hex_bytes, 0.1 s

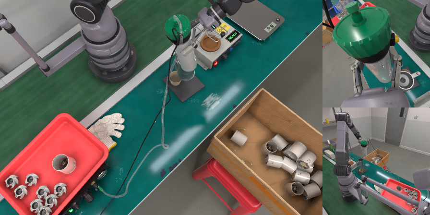R 29 546 407, -75 56 -36, -38 8 92, 49. Camera 909, -4 93 38, 100 5 0

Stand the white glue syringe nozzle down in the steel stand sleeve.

7E889777382D8B37A3A85
